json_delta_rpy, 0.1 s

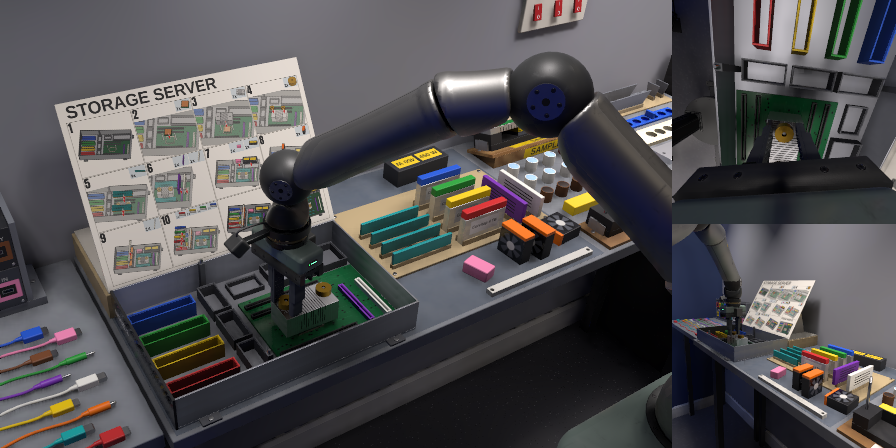R 537 363 64, 0 0 -100, 98 21 0, 33. Camera -227 790 825, 68 -46 -57, -53 -85 4

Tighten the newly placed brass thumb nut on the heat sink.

{"arm": {"rotation": {"roll": 0.0, "pitch": 0.0, "yaw": 11.0}}}
